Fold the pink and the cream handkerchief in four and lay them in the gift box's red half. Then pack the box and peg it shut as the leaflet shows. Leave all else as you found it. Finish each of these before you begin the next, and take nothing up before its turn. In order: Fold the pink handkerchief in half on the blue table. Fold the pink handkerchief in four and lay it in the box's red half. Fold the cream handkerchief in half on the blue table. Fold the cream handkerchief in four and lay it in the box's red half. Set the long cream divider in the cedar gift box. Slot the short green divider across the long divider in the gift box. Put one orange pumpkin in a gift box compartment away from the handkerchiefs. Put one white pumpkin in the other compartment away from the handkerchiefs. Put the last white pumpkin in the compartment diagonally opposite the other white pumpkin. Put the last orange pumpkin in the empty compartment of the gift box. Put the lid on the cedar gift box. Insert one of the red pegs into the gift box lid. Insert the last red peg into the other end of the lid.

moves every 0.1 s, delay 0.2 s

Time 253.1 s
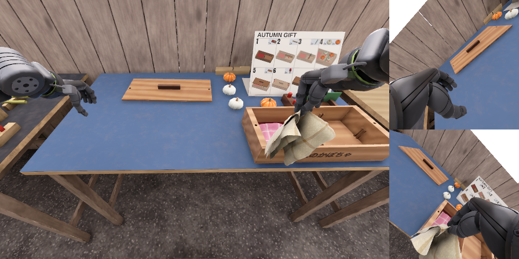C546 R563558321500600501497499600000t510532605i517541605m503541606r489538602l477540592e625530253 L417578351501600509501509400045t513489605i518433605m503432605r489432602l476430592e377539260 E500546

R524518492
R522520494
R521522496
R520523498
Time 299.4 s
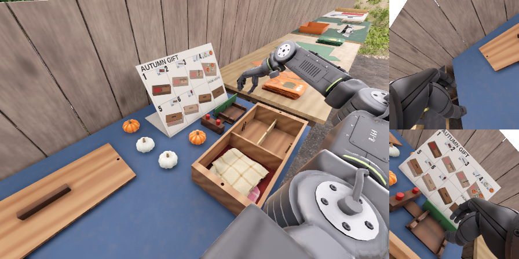C543 R553586408492599506421490560026t513520604i518559605m504559605r490560602l477561592e590553322 L374573201500600500589500455045t513489605i517433605m503432605r489432602l476430592e432548127 E460543

R484522523
R485526518
R488529512
R492529508
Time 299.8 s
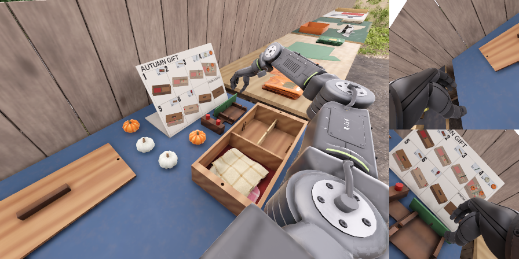C543 R548592418492600506421490561026t513520604i518559605m504559605r490560602l477561592e580553331 L374573201500600500589500455045t513489605i517433605m503432605r489432602l476430592e432548127 E460543

R494527504
R497525503
R498521501
R500517500
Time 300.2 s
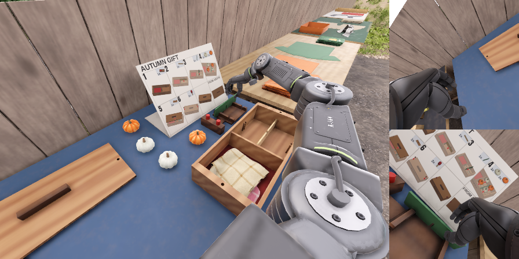C543 R545602421492600506421490561026t513520604i518559605m503559605r490560602l477561592e576556333 L374573201500600500589500455045t513489605i517433605m503432605r489432602l476430592e432548126 E460543

R500511499
R500507499
hold
hold
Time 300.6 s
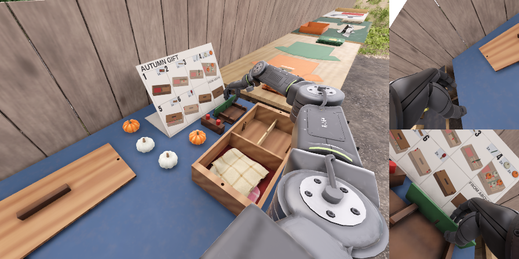C543 R544609421492600506421490561026t513520604i518559605m504559605r490560602l477561592e575558333 L374573200500600500589500455045t513489605i517433605m503432605r489432602l476430592e432548126 E460543

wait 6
Rr500498500l500498500
Rt500506500i500497500m500499500
Rt500501500i500499500m500498500
Rt500504500i500498500m500499500
Rt501511497i500494498m500496499
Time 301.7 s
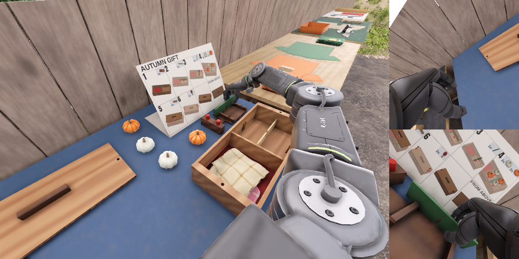C543 R544609421492600506421490561023t513522604i518557605m504559605r490558602l476559592e575558334 L374573201500600500589500455045t513489605i517433605m503432605r489432602l476430592e432548127 E460543

Rt500502500i500499500m500499500
Rt500506499i500497500m500498500r500498500l500498500
Rt499494502i500503501m500501501
Rt500504500i500498500m500498500r500498500
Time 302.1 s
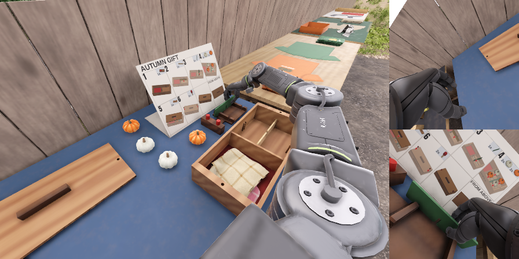C543 R544609421492600506421490561014t513529603i518554605m504556605r490557602l476558592e575558334 L374573201500600500589500455045t513489605i517433605m503432605r489432602l476430592e432548127 E460543

Rt500496501i500501500m500499500
Rt501500500r500497500l501497500
Rt501506498i500496499m500498499
Rt500499500i500501500m500501500l500498500
Rt500506499i500497500m500498500
Rt501512496i499494498m500496499
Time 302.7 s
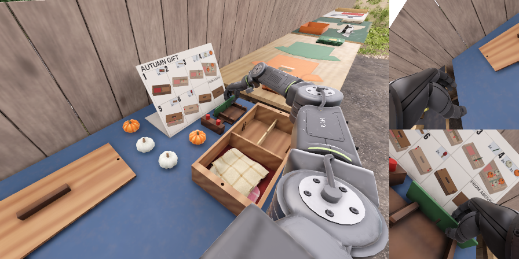C543 R544609421492600506421490561011t513530603i518553604m504554605r490553602l477555592e575558334 L374573201500600500589500455045t513489605i517433605m503432605r489432602l476430592e432548127 E460543

Rt502518493i499491497m500494498
Rt499493502i500501501m500499501
Rt499494502i500501501m500502501r500496500l500496500
Rt500499500i500497499m500501500
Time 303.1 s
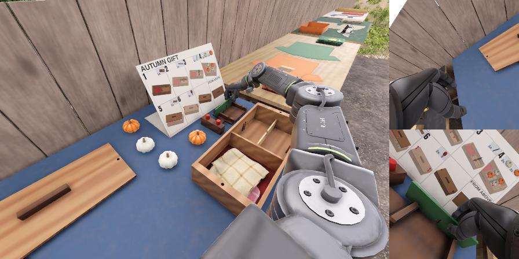C543 R544609421492600506421490561002t514536601i517551604m504551604r490553602l477555592e575558334 L374573201500600500589500455045t513489605i517433605m503432605r489432602l476430592e432548127 E460543

Rt500495501i500501500m500501500r500501500l501500500
Rt500497501r500501500l501500500
Rt500502500i500499500m500499500
Rt501513496i500494498m500496499r500499500
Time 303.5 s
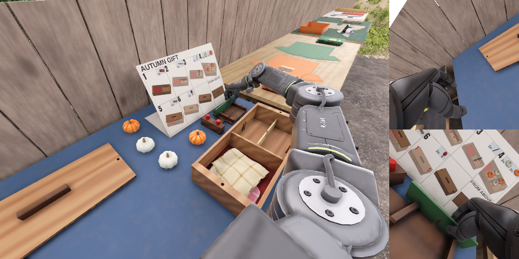C543 R544609421492600506421490561008t513531603i517551604m504552605r490551602l477552592e575558334 L374573201500600500589500455045t513489605i517433605m503432605r489432602l476430592e432548127 E460543

Rt500499501i500500501m500499501
Rt500499501i500501501m500500501r500497500l500497500
Rt500505498i500496499m500499500r500497500
Rt499496501i500499500m500499500r500501500l500501500
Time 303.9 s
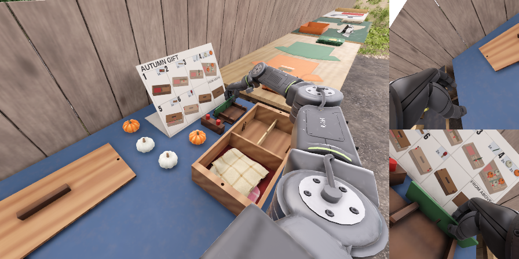C543 R544609421492600506421490561005t513533603i517551605m503551605r490551602l477552592e575558334 L374573201500600500589500455045t513489605i517433605m503432605r489432602l476430592e432548127 E460543

Rr500502500
Rt500498501r500497500l500498500
Rt501510497i500496499m500497499r500498500l500499500
Rt502519493i500491497m500495498
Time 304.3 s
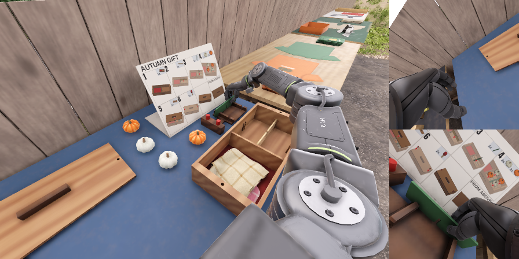C543 R544609421492600506421490561007t512530604i517550605m504550605r490550602l477552592e575558334 L374573201500600500589500455045t513489605i517433605m503432605r489432602l476430592e432548127 E460543

Rt500499500i501500500m500499500r500499500l500499500
Rt500505498i500495498m500498499r500496500l500496500
Rt501512495i499491497m500496498
Rt502518492i499490496m500495498
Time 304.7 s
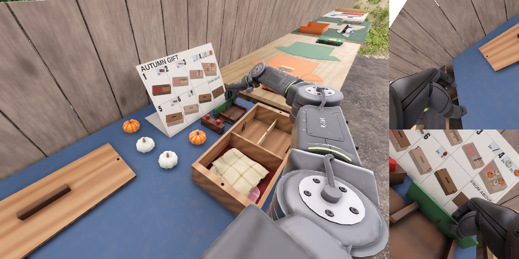C543 R544609421492600506421490561002t513534603i518549605m503549605r490548602l477550592e575558334 L374573201500600500589500455045t513489605i517433605m503432605r489432602l476430592e432548127 E460543

Rr500496498
Ri500490496r501495498
hold
Rr501496498
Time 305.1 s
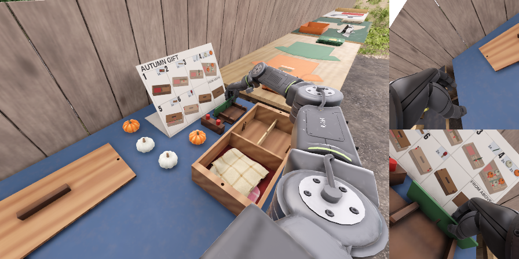C543 R544609421492600506421490561000t513535603i517548605m503547604r489546603l477546592e575558333 L374573201500600500589500455045t513489605i517433605m503432605r489432602l476430592e432548126 E460543

Ri499490496
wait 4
R501497498
R501495498
R501493498
R500491499
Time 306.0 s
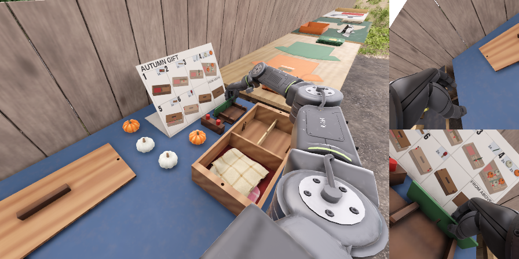C543 R544609421492600506421490561000t513535603i518548605m503547604r490546602l477546592e576558333 L374573201500600500589500455045t513489605i517433605m503432605r489432602l476430592e432548126 E460543

R500490499
R500488499
R500487499
R500485499
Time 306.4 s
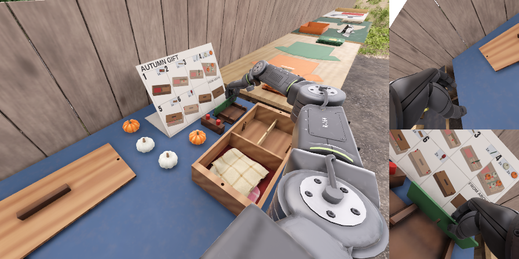C543 R544606421492600506421490561000t513535603i518548605m503547604r490546602l477546592e576557333 L374573201500600500589500455045t513489605i517433605m503432605r489432602l476430592e432548126 E460543

R501488499
R501491499
R501492499e502495500
R500490499e501494499
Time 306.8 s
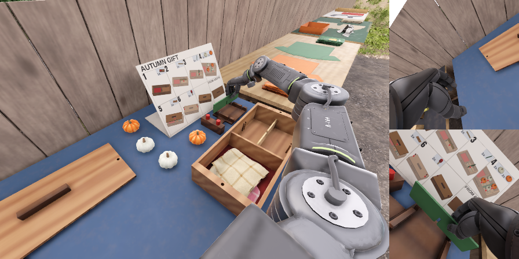C543 R544602421492600506421490561000t514535603i518548605m503547604r490545602l477546592e576556333 L374573201500600500589500455045t513489605i517433605m503432605r489432602l476430592e432548127 E460543

R501488498
R501485498
R502482497
R502479496
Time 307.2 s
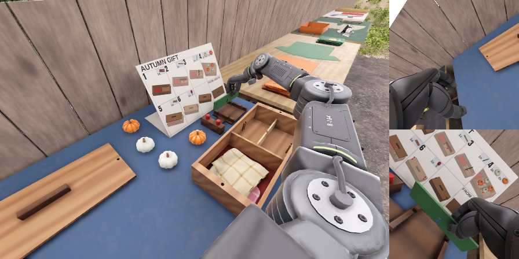C543 R545599421492600506421490561000t514535603i518548605m503547604r490545602l477546592e577554333 L374573200500600500589500455045t513489605i517433605m503432605r489432602l476430592e432548126 E460543

R504478493
R505477491t500516493i499489496r500498499
R508478488
R510479485
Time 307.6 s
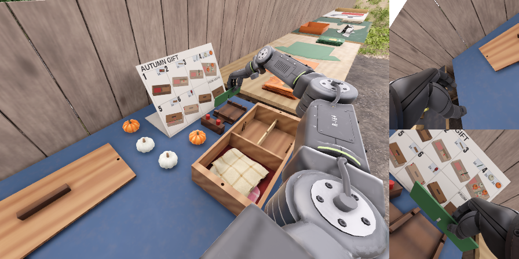C543 R546591419493600506421490561000t514535603i518548605m503547604r490545602l477546592e579552331 L374573201500600500589500455045t513489605i517433605m503432605r489432602l476430592e432548126 E460543

R512482481500502500500
R513484479500505500500
R514487477500511500500
R514489476500516501500
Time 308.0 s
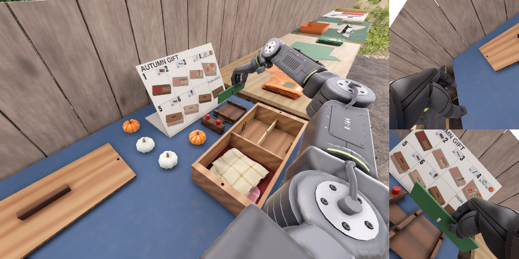C543 R549585414493600507422490562000t513535603i518548605m503547604r489545602l477546592e586552326 L374573201500600500589500455045t513489605i517433605m503432605r489432602l476430592e432548127 E460543

R514492474500519501500
R513493474500520501500
R512493473500520500500e523507471
R511494473500520500500e519507472
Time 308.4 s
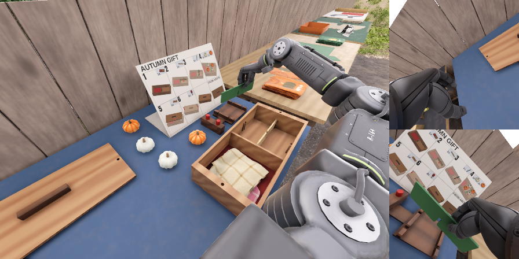C543 R554582406494599508436490576000t513535603i518548605m503547604r489545602l477546592e596553316 L374573200500600500589500455045t513489605i517433605m503432605r489432602l476430592e432548127 E460543

R511495473500521500500e517508473
R511496474500521501500
R511497474500521501500
R511498473499520500500
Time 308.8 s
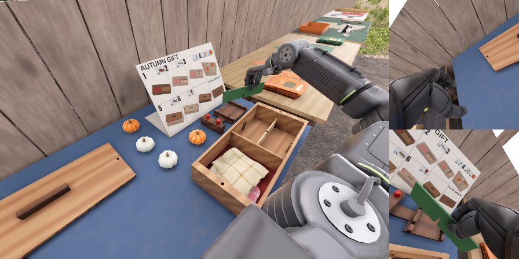C543 R558579397496599510457489589000t513535603i518548605m503547604r489545602l477546592e603555306 L374573201500600500589500455045t513489605i517433605m503432605r489432602l476430592e432548127 E460543

R511498473499520500500t499516493i499488495
R511498473499521500500
R511499473500521500500
R511499473500521500500e508493481
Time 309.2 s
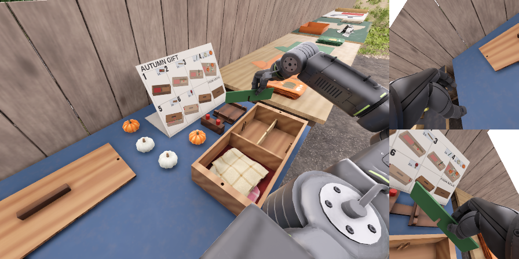C543 R562579388498599511480489597000t513535603i517548605m503547604r489545602l477546592e607557298 L374573201500600500589500455045t513489605i517433605m503432605r489432602l476430592e432548127 E460543

R512499474500520500500e508489480
R512500474499520500500e507485479
R512501474499520500500e506485481
R511501474499521500500e506482481
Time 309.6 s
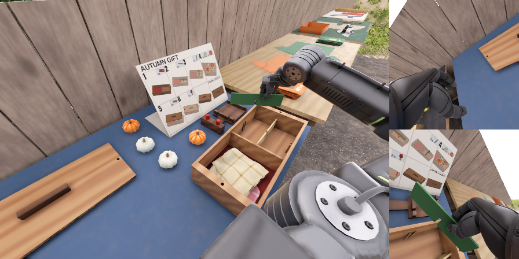C543 R566579378501599511505489599000t513535603i517548605m503547604r489545602l477546592e610554291 L374573201500600500589500455045t513489605i517433605m503432605r489432602l476430592e432548127 E460543

R511501474500520500500e504481482
R512502475500520500500e502479484
R512504476500519500500e501480485
R511506478499519500500e500478488
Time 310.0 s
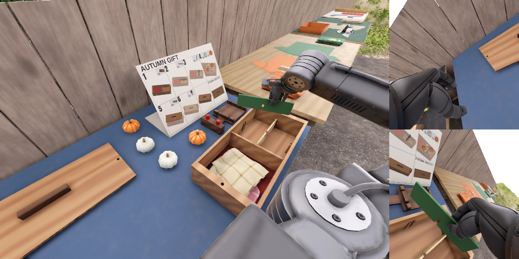C543 R570579369503599511530489595000t513535603i517548605m503547604r489545602l477546592e611547284 L374573201500600500589500455045t513489605i517433605m503432605r489432602l476430592e432548127 E460543

R510508480499517500500e498476490
R508509483500515500500e497475492
R506511486500511500500e497479493
R505511490500507500500e497484495
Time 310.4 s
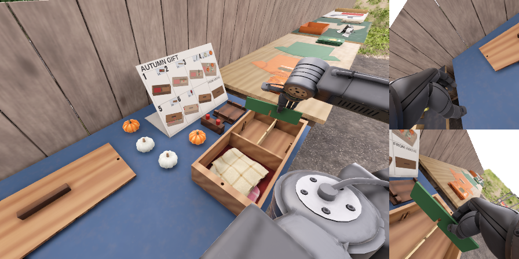C543 R575582361506599509552489585000t513535603i517548605m503547604r489545602l477546592e611539280 L374573201500600500589500455045t513489605i517433605m503432605r489432602l476430592e432548127 E460543

R503511493e497489497
R502510496499501500500e498490498
R501508498e497490500
R500506499e497491501
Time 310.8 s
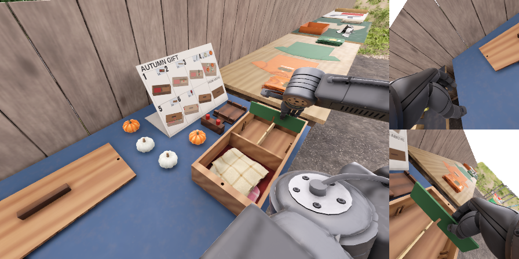C543 R576586358506599509557489581000t513535603i517548605m503547604r489545602l477546592e610534279 L374573201500600500589500455045t513489605i517433605m503432605r489432602l476430592e432548127 E460543

R500503500e498494501
hold
hold
hold
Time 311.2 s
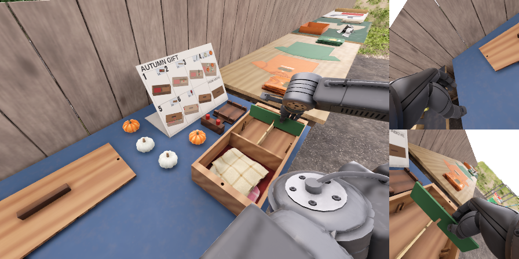C543 R576588358506599508557490581000t513535603i517548605m503547604r489545602l477546592e609532279 L374573201500600500589500455045t513489605i517433605m503432605r489432602l476430592e432548127 E460543

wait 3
R499500501
hold
hold
R500500500
hold
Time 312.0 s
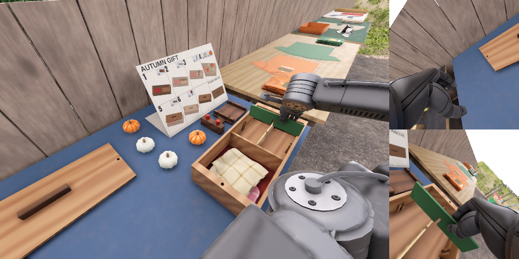C543 R576588358506599508557490581000t513535603i517548605m503547604r489545602l477546592e609532279 L374574201500600500589500455045t513489605i517433605m503432605r489432602l476430592e432548127 E460543

hold
R500500500501500500500i500487494r500499500
R499500500501499501500e499495497
R499500500502498502500e498492495
R499501500502497502500t499516493r501497499
R499502500503496502500e498492493
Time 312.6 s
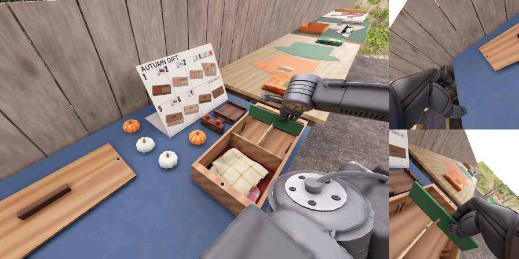C543 R576588358506599509557489582000t513535603i518547605m503547604r489546602l477546592e609531278 L374574201500600500589500455045t513489605i517433605m503432605r489432602l476430592e432548127 E460543

R498504501
R499504501502497501500
R499505501
R500506500
